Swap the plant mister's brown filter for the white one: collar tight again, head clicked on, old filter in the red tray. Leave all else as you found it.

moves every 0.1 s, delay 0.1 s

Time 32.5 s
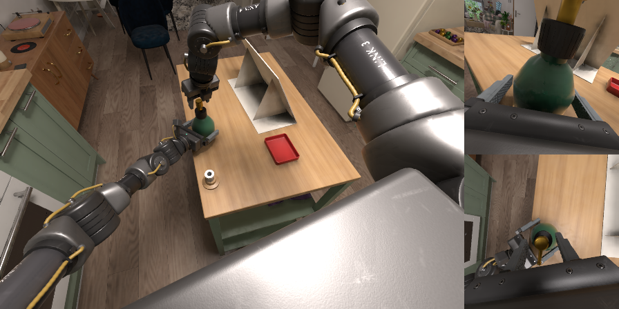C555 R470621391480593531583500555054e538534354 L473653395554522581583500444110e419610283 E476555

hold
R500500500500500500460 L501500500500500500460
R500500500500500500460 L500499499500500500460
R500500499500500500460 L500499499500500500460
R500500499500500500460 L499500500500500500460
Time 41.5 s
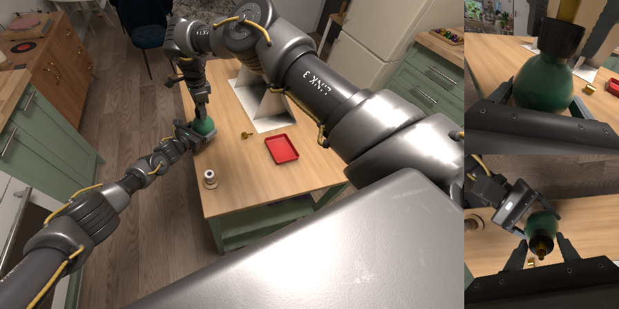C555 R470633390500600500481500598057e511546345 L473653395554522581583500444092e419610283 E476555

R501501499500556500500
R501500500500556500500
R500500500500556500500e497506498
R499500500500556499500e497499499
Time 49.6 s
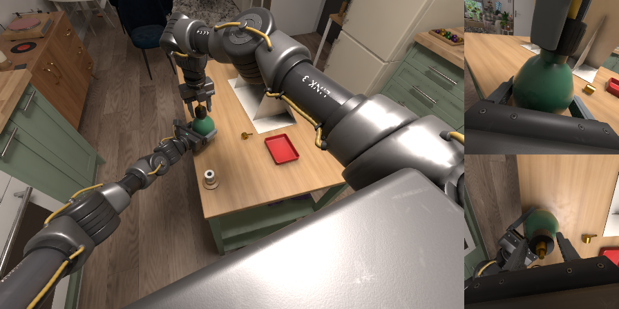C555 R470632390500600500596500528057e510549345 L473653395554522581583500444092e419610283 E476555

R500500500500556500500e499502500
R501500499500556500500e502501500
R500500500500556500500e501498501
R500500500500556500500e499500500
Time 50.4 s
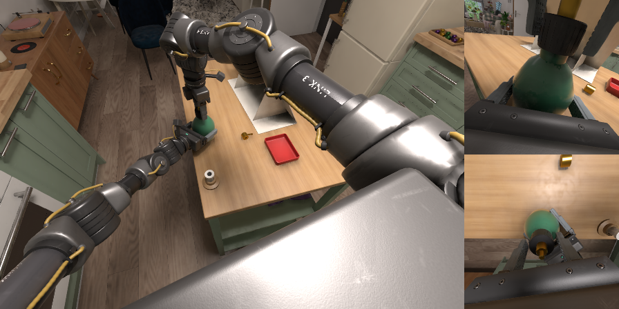C555 R470632390500600500529500404057e510549345 L473653395554522581583500444092e419610283 E476555

R500500499500556500500e500501500
R501500500500556500500e500500500
R501500500500555500500e500500500
R500499500500556501500e502500500
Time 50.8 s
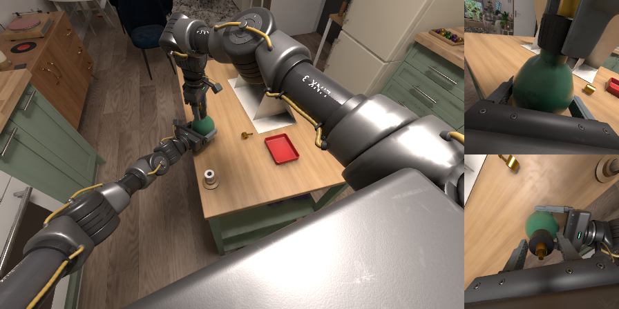C555 R470633390500600500452500412057e510549345 L473653395554522581583500444092e419610283 E476555

R500500500500556501500e500501500 Le500500500
R500500500500556500500e498502498
R500501500500556500500
R499499500500552500500
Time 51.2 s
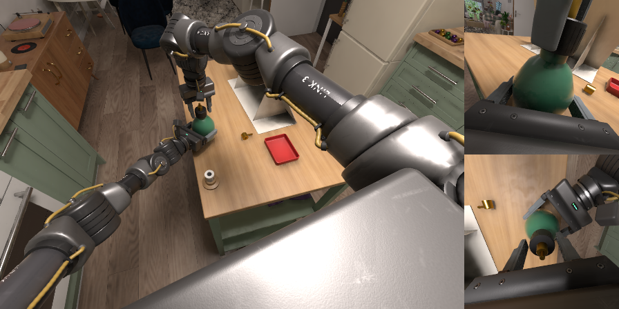C555 R470633390500600500404500472057e509550345 L473653395554522581583500444092e419610283 E476555

R500500500500534500500
R500500499
R501500500500502500500
hold
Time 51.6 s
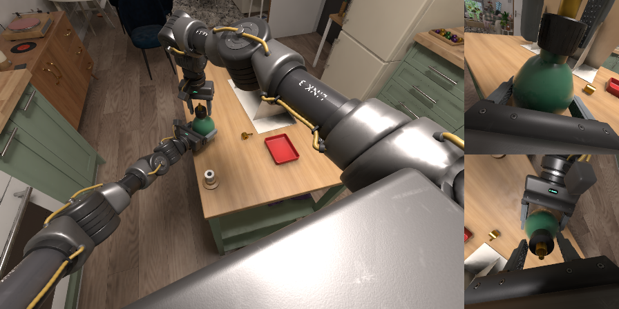C555 R470633390500600500401500511057e508552344 L473653395554522581583500444092e420610283 E476555

hold
hold
R500500500500500500460
R500500500500500500460
R500500500500500500460
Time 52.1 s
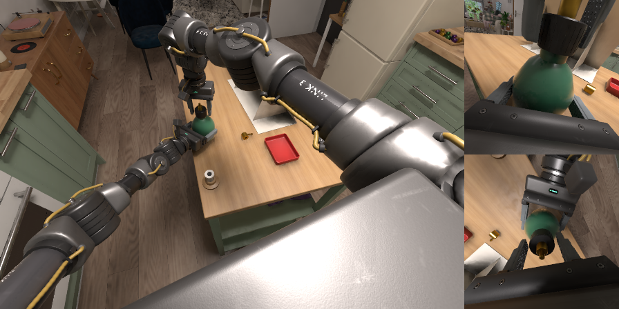C555 R470633390500600500401500512057e508552344 L473653395554522581583500444092e419610283 E476555

R500500500500500500460
R500500500500500500490
R500500499500500500490
R500499500500488500490
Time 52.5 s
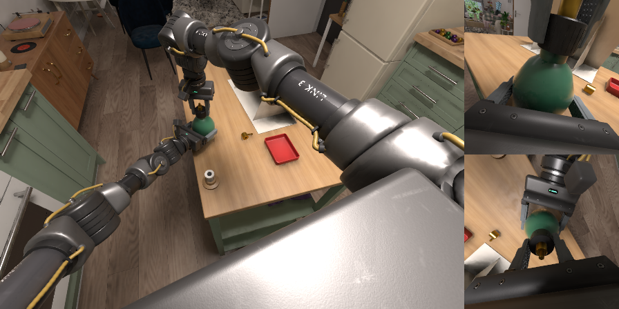C555 R470633390500600500401500511043e507552344 L473653395554522581583500444092e420610283 E476555

R500499500500467500500
R500499500500450500500e509487505
R500499500500444500500
R500499500500444500500
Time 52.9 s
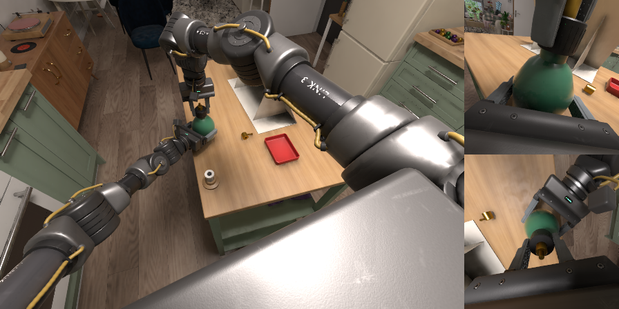C555 R470632391500600500411500454043e510548345 L473653395554522581583500444092e419610283 E476555

R500499500500444500500
R500499500500444500500
R501499500500444500500e502494500
R501499500500444500500e501498500
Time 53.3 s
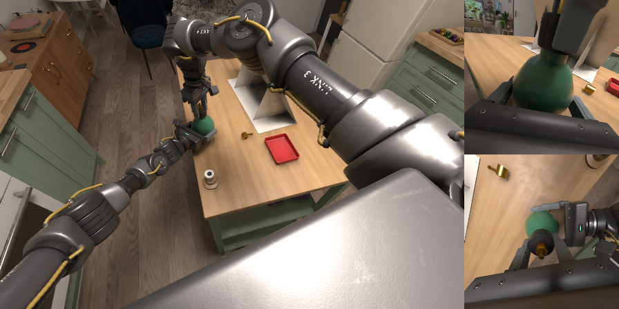C555 R470632390500600500469500405043e511544345 L473653395554522581583500444092e419610283 E476555

R501499500500443500500e501500501
R500499499500444500500e500500500
R500499500500444500500e499501500
R500499500500443500500e499500500
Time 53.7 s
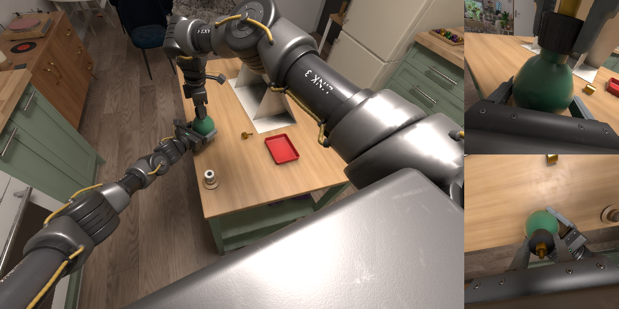C555 R470632390500600500546500411043e512544345 L473653395554522581583500444092e419610283 E476555

R501499500500443500500e500500500
R501499500500443500500e500499500
R500499500500444500500e499500500
R500499500500444500500e499499500
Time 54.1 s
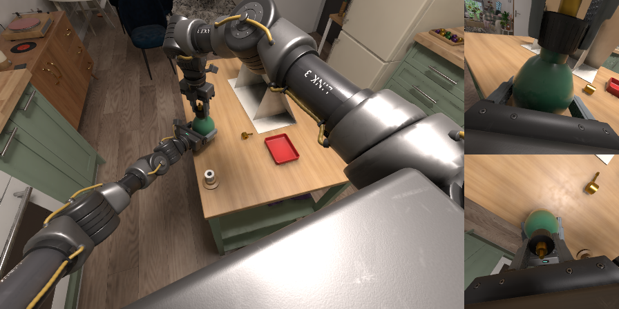C555 R470632390500600499596500471043e511544345 L473653395554522581583500444092e419610283 E476555

R500499500501444500500e501499500
R500499500501443500500e501500500
R501499500500444500500e500500500
R500499500500443500500e500499501
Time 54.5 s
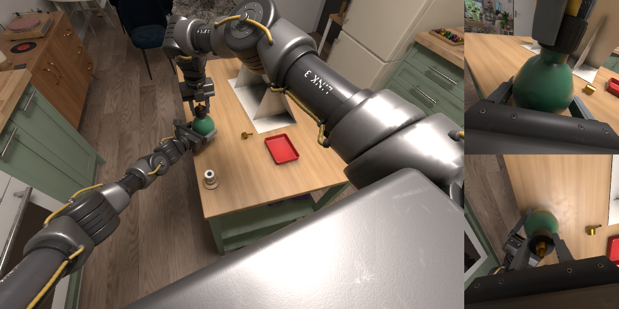C555 R470632390500600500588500547043e511545345 L473653395554522581583500444092e420610283 E476555

R500499500500443500500e499500500
R500499500500444500500e499500500
R500499500500444500500e500500501
R500499500500443500500e500498501
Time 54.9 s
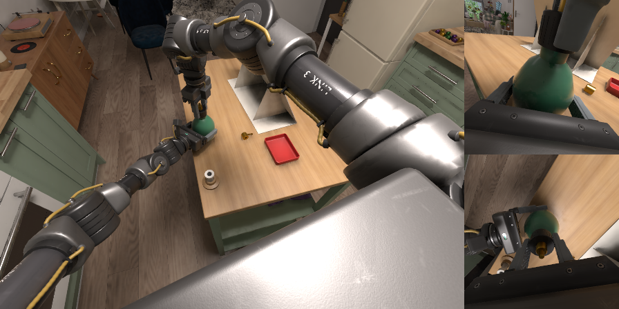C555 R470632390500600500528500596043e511544345 L473653395554522581583500444092e419610283 E476555

R500499500500444500500e500498500
R500499500500444500500e500499501
R500499500500444500500
R500499500500455500500
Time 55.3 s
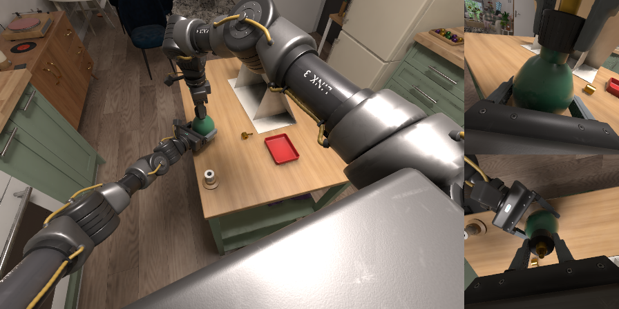C555 R470632390500600500452500588043e511544345 L473653395554522581583500444092e419610283 E476555

R500499499500476500500
hold
R500499500500499500500
hold
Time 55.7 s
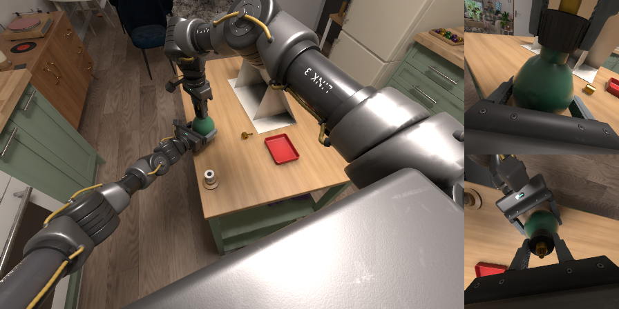C555 R470632390500600500434500575043e511542345 L473653395554522581583500444092e419610283 E476555

hold
R500499499500503500514
R500499499500509500500
R500499500500526500500
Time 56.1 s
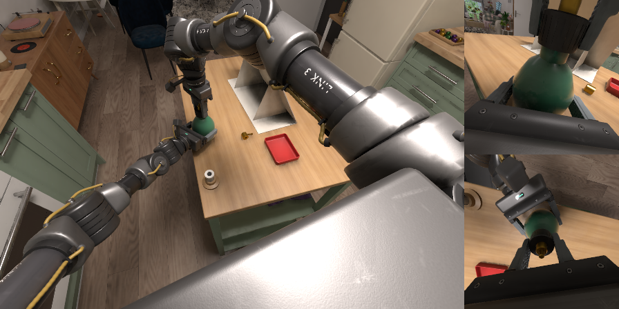C555 R470632390500600500438500578051e511542345 L473653394554522581583500444092e419610283 E476555

R500500500500544500500
R500501500500554500500
R500500500500555500500
R501500500500555500500
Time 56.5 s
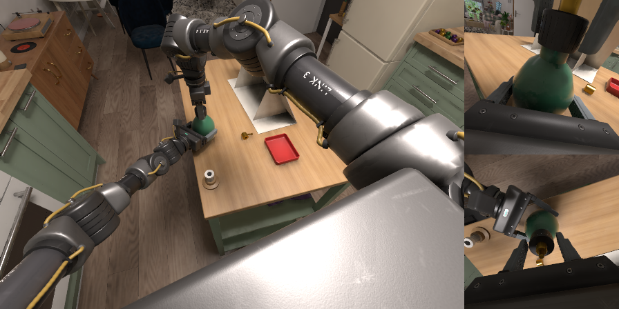C555 R470632390500600500501500600057e511547345 L473653395554522581583500444092e419610283 E476555

R500500499500556500500
R501501499500556500500e500504500
R500500500500555500500e501498500 Le500500500
R500500500500556500500e502497502
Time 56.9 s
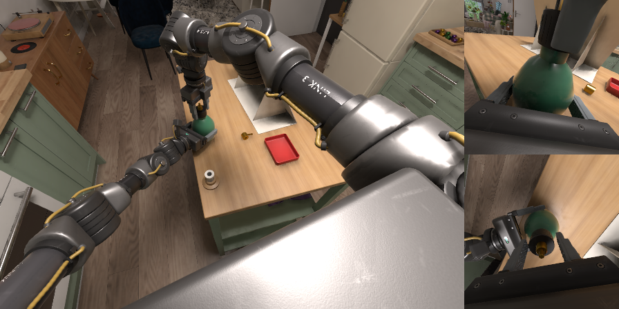C555 R470633390500600500571500570057e510549345 L473654395554522581583500444092e420610283 E476555

R500500499500556500500e501501500
R500499500500556500500e501500500
R500500500500556500500e500501499
R500500500500556500500e500500500
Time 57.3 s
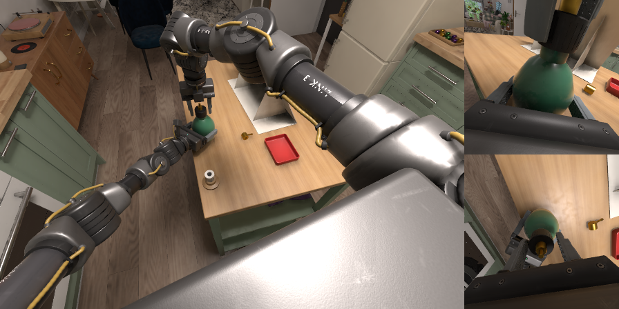C555 R470632390500600500600500499057e510549345 L473653395554522581583500444092e419610283 E476555

R500499500500555500500e501498500
R500500500500556500500e500499501
R500500500500556500500e499501499
R500500500500555500500e500499499
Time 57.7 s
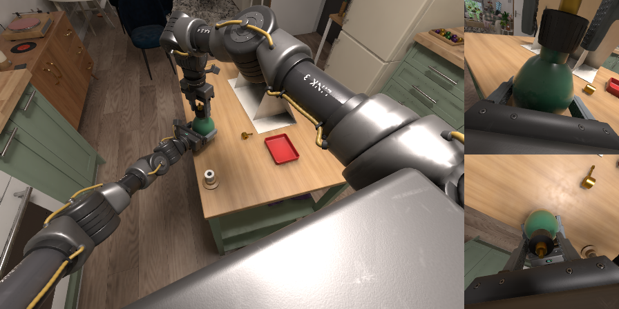C555 R470632390500600500570500428057e510549345 L473653395554522581583500444092e419610283 E476555

R500500500500555500500e500498500
R500500500500556500500
R500499500500556500500e498501500
R500500499500555500500e500499502
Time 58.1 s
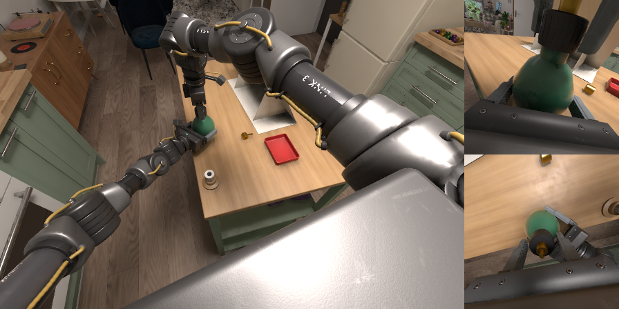C555 R470632390500600500499500400057e510549345 L473653395554522581583500444092e419610283 E476555

R501499499500555500500e502498502
R500500499500556501500e502501500
R500500500500556501500e500500500 Le500500500
R500500500500556500500e499500499
